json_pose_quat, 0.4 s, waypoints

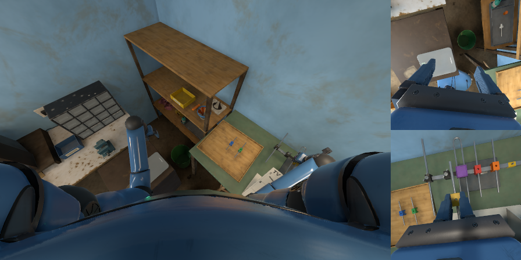R 304 -584 239, 30 -31 -90, -72 -69 0, 21. L 477 273 238, 17 2 -98, 32 -95 4, 94. Base. Camera 98 -2 955, 51 -1 -86, -3 -100 0
{"right": {"position": [0.304, -0.584, 0.239], "rotation": [0.084, 0.897, -0.383, 0.202], "gripper": 0.021}, "left": {"position": [0.477, 0.273, 0.238], "rotation": [0.003, 0.982, 0.165, 0.088], "gripper": 0.094}, "base": [0.000, 0.000, 0.000]}

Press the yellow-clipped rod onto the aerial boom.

{"right": {"position": [0.244, -0.715, 0.228], "rotation": [0.089, 0.895, -0.387, 0.203], "gripper": 0.000}}
